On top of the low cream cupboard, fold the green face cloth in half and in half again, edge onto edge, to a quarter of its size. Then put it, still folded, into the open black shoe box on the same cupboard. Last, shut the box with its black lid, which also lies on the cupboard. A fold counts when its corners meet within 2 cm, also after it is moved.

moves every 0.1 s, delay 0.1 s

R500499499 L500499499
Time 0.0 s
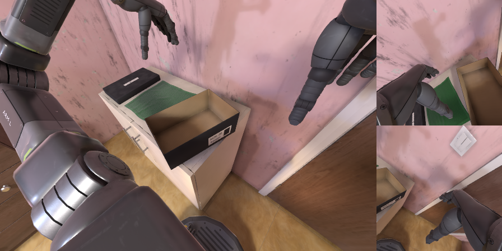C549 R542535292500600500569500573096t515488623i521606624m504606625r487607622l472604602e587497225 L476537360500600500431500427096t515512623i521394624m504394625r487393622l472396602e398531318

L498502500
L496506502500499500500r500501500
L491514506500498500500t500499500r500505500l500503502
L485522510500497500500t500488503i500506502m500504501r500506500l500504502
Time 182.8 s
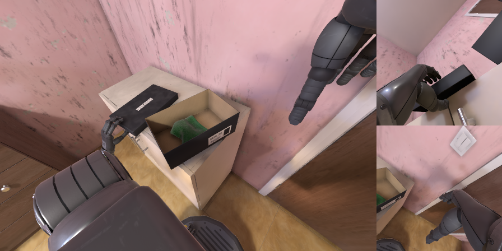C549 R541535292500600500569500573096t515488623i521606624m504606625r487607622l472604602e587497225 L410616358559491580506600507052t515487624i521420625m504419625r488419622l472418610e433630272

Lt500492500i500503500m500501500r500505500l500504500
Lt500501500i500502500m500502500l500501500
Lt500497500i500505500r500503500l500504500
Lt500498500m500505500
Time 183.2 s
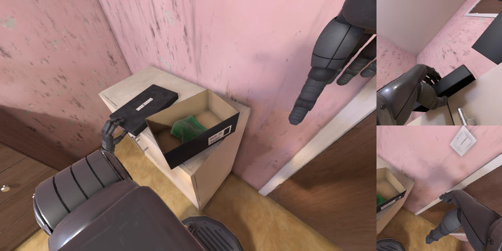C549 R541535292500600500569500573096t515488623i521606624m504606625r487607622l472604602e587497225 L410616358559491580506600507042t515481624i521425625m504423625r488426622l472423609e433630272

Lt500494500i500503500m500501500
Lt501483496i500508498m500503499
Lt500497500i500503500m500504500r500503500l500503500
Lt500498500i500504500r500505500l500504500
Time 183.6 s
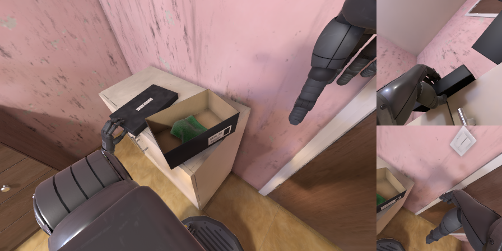C549 R541535292500600500569500573096t515488623i521606624m504606625r487607622l472604602e587497225 L410616358559491580506600507028t516471623i521430625m504427625r488427622l472425610e433630272

Lt499506502i500498501m500504501l500504500
Lt500504501m500504500r500505500l500505500
Li500498500m500505500r500499500l500505500
Lt500497500i500503500m500501500r500501500
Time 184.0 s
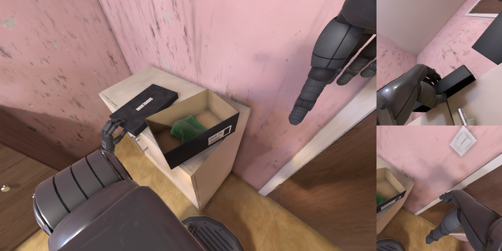C549 R541535292500600500569500573096t515488623i521606624m504606625r487607622l472604602e587497225 L410616358559491580506600507030t515476624i521429626m504432625r488432622l472431610e433630272

Lt501485497i500509498m500502499r500502499
Lt502475493i499514497m500505498l501503499
Lt503474490i499514496m500508497r500503499
Lt502478492m500508497r500504499l501505499
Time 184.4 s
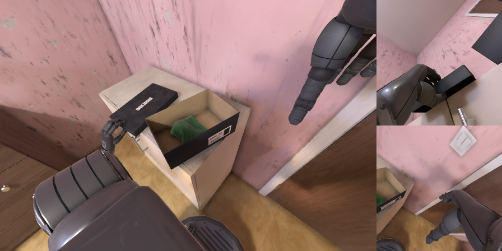C549 R541535292500600500569500573096t515488623i521606624m504606625r487607622l472604602e587497225 L410616358559491580505600508021t515468623i521433625m504433625r488432621l472432609e433630272

Lt502480493i500515496m500510497l501504499
hold
hold
hold
L501497499
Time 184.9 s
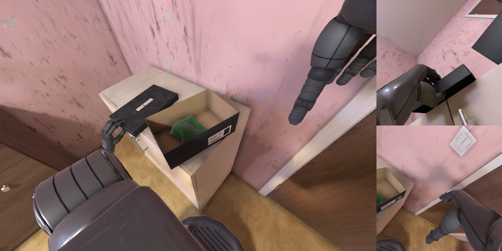C549 R541535292500600500569500573096t515488623i521606624m504606625r487607622l472604602e587497226 L410616358559490580506599509019t516467623i522434625m504433625r488433621l472432609e433630273

L501492499499500500500
L501485499500500499500e500500495
L500478499502500498500e500500496
L500472499503500498500
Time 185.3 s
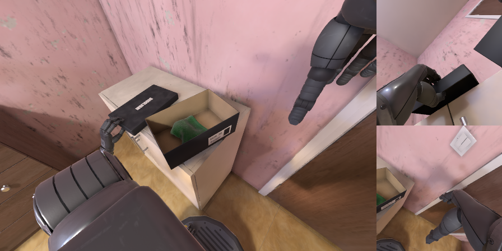C549 R541535292500600500569500573096t515488623i521606624m504606625r487607622l472604602e587497225 L410611358559487580507599510016t516466622i521435625m504435625r488434621l472433609e434630272

L501468500503500498500
L501465500503500497500t500484494m500507497r500503499l500503500
L501465500503500497500
L501466499504500497500e509501510
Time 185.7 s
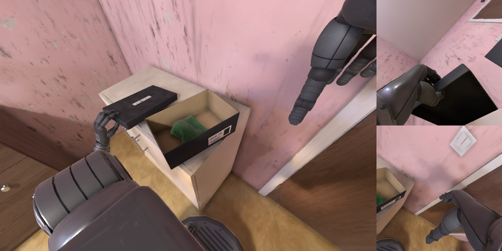C549 R541535292500600500569500573096t515488623i521606624m504606625r487607622l472604602e587497225 L410597358558481579511598516007t516460620i521438624m504438624r488436620l472433609e435630273

L501466499504500497500t500488496i499511496m500506498r500502500l501505499e511501513
L503465498504500497500t500490498r500500501
L504465496503501497500i499509497r500500501l501505499
L507464493503502497500i499509497m501504499r500501500l501505500
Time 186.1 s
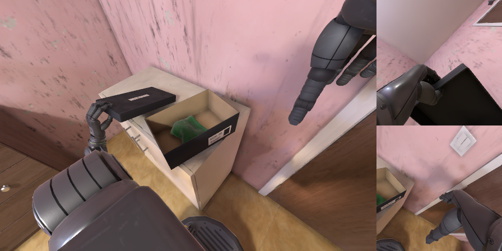C549 R541535292500600500569500573096t515488623i521606624m504606625r487607622l472604602e587497225 L410584357558474577515597521000t516456620i521441623m504441623r488437621l472435609e439631276

L509464492503503497500t500491497i500511497
L511465491503503497500m500504499r500502500
L511464490503504498500i500512496m500504499l502505499
L510467490503504498500l502506499e508500510
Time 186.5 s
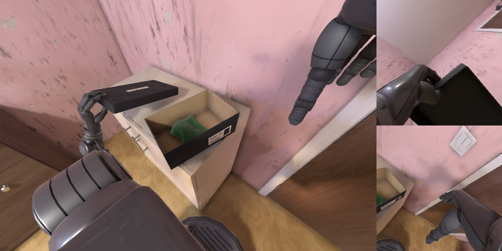C549 R542535292500600500569500573096t515488623i521606624m504606625r487607622l472604602e587497225 L414570354560470574520595523000t516457621i521441624m504442623r488439621l472436609e440631277

L509472492503503498500r500502500
L507480494503502498500
L505486496
L502492497t498490497r500502500l502505499
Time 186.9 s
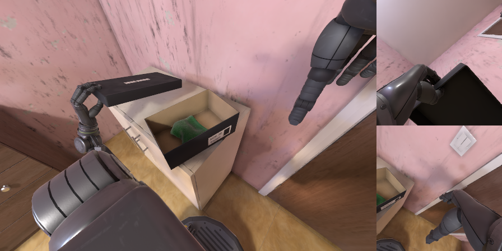C549 R542535292500600500569500573096t515488623i521606624m504606625r487607622l472604602e587497225 L417561351562466571522594526000t516457621i521441624m504443623r488441621l472438609e442631280

hold
hold
Lt498490496r500502499l502505499
hold
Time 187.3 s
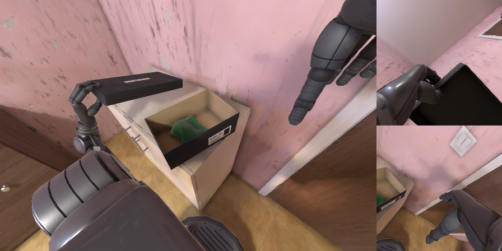C549 R541535292500600500569500573096t515488623i521606624m504606625r487607622l472604602e587497225 L417560351562466571522594526000t516457621i521441624m504443624r488442621l472439609e442631280

Le495500495
Le486500485
Le478498477
Le475496475
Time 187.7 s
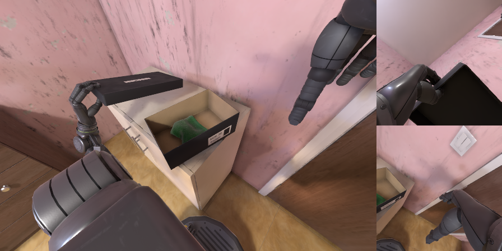C549 R541535292500600500569500573096t515488623i521606624m504606625r487607622l472604602e587497225 L417560351562466571522594526000t516457621i521442624m504443623r488442620l472439609e437631275

Lt497491496i499512495l502505498e475494476
Le476494479
L504498498
L509496497501501499500
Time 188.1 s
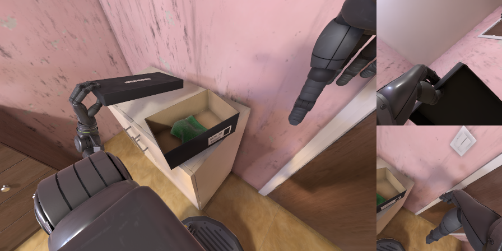C549 R541535292500600500569500573096t515488623i521606624m504606625r487607622l472604602e587497225 L417560351562466571522594526000t516458621i520442623m504443623r488443620l473442608e429629266

L516494493501502499500e514504501
L522492490501503500500t497491497l500502500e521506503
L526490487501504500500e528508504
L530489485501505500500e532508506
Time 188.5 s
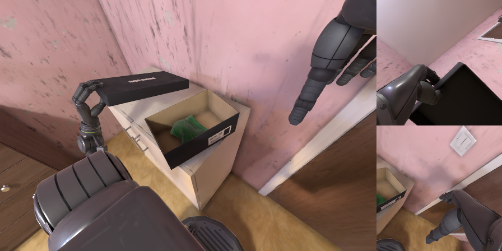C548 R542535292500600500569500573096t515488623i521606624m504606625r487607622l472604602e587497225 L425558347565465568524594526000t516458621i520442623m504443623r488443620l472441608e436631267

L532489485501505500500e534507505
L532491485501504500500r500502499l501504499
L532494485501504500500
L531497484501505500500
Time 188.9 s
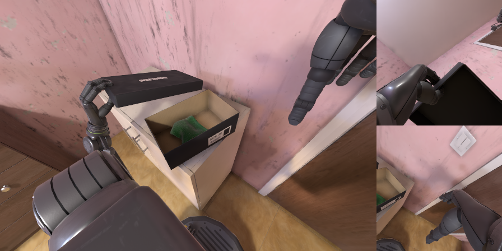C548 R541535292500600500569500573096t515488623i521606624m504606625r487607622l472604602e587497225 L438555341568464564525593525000t516458621i520442623m504443623r487443620l472442608e448633266

L530500485501505499500e510501480
L530502486501504499500e502499472
L530503486501504500500e499498471
L530503485501504500500e501497474
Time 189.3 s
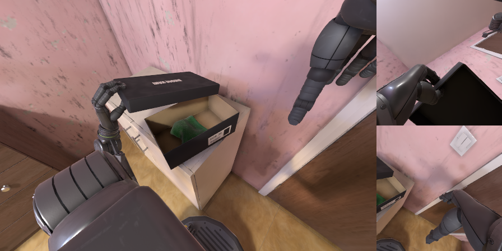C548 R541535292500600500569500573096t515488623i521606624m504606625r487607622l472604602e587497226 L450555335572463559527593524000t516458621i520442623m504443623r487443620l472443608e450633257

L530503485501505500500e499496474
L530503485501505500500e494495474
L527503487501504500500e492494477
L523503489501503500500e493495481
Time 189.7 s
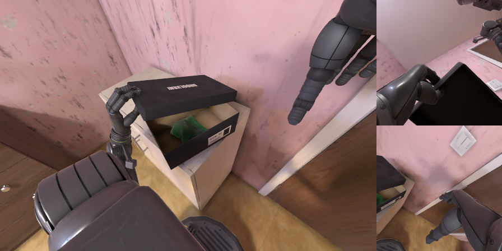C548 R541535292500600500569500573096t515488623i521606624m504606625r487607622l472604602e587497226 L461557330575463554529593524000t516458621i520442623m504443623r487443620l472443608e449631246

L517501491e494496487
L512500494501502500500r501503499l502503499e495497492
L507500497e497499496
hold
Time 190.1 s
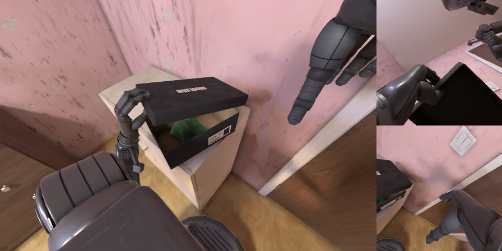C548 R541535292500600500569500573096t515488623i521606624m504606625r487607622l472604602e587497226 L467557327576462552530592524000t516458621i520442623m504443623r488444620l472443608e447630242

hold
hold
L501497500500499501500
L502495500500498502500e489498499
L503494500499498503500e483497498
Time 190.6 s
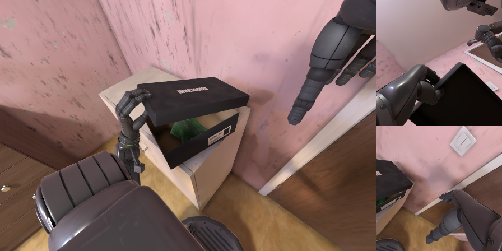C548 R541535292500600500569500573096t515488623i521606624m504606625r487607622l472604602e587497226 L467557327576463553529593524000t516458621i520442623m504443623r488444620l472443608e445630242

L503494500499498503500e482496498
L503494501499498503500e486496499
L504494500500498503500e486496500
L504494500500498503500e486496500
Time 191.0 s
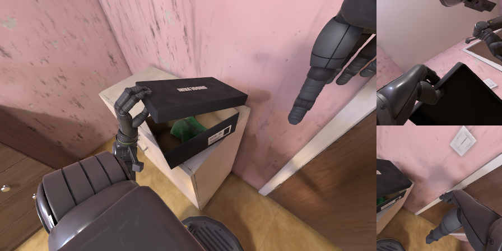C548 R541535292500600500569500573096t515488623i521606624m504606625r487607622l472604602e587497226 L468555328576467555524594523000t516458621i520442623m504443623r488444620l472443608e438628242

L503494500499498503500e487497500
Le491497500
Li501512496r500504498
hold
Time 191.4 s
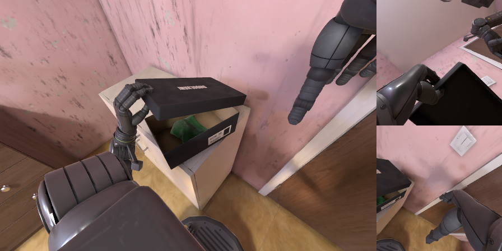C548 R541535292500600500569500573096t515488623i521606624m504606625r487607622l472604602e587497226 L468554328576470557520595523000t516458621i520442623m504443623r488444620l472443608e434627241

hold
hold
L501501500t497490496i499510496m500502499l501503499
L501502500e496498498
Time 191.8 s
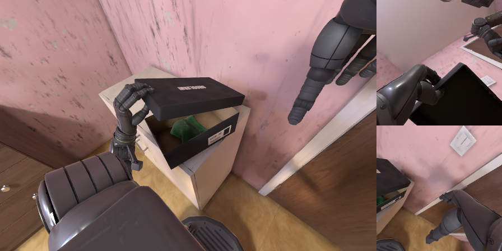C548 R541535292500600500569500573096t515488623i521606624m504606625r487607622l472604602e587497226 L468554328576470557520595523001t516459621i522443624m504444623r488444620l472443608e435627241

L501505500e494497496
L501508500e494497495
L501509500e498498495
L501508499
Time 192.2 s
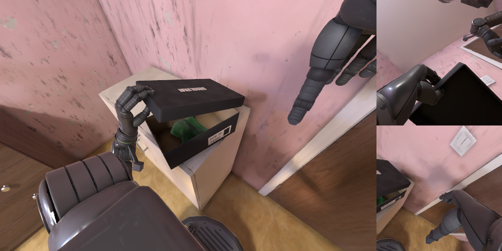C548 R541535292500600500569500573096t515488623i521606624m504606625r487607622l472604602e587497226 L468556328576470557520595523001t516459621i521443624m504444623r488444620l472443608e433626239

L501506497
L501504496
L501502494501501501500
L501502494502501501500
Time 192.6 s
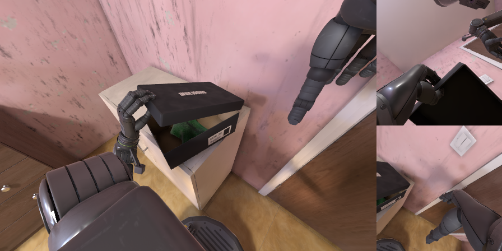C548 R541535292500600500569500573096t515488623i521606624m504606625r487607622l472604602e587497226 L468559327576470557520595523001t516459621i521443624m504444623r488444620l472443608e434625237

L500503494502501501500
L500505496503501501500
L500507497503501502500
L500508499503501502500
